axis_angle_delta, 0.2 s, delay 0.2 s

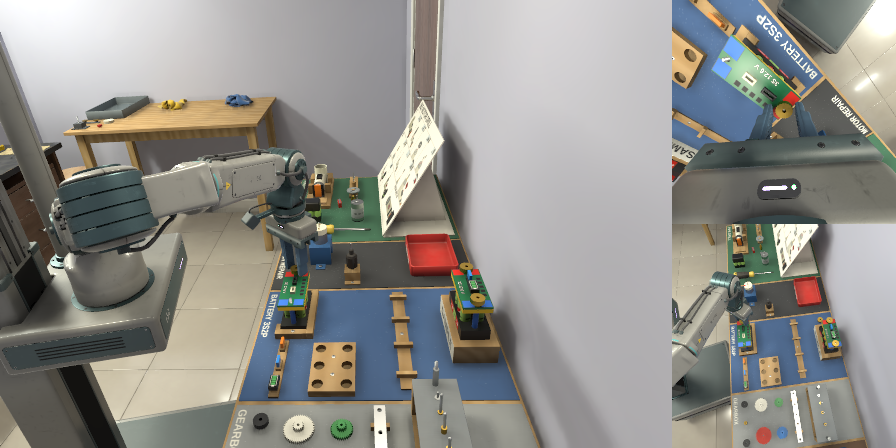R 448 -46 94, 0 0 -100, -59 81 0, 31. Base. Camera 439 -854 623, 11 87 -48, 99 -16 -6

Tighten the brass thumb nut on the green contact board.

position: 0.0 0.0 0.0; rotation: -0.04 -0.01 1.00 1.0; gripper: 1.2
base: 0.0 0.0 0.0
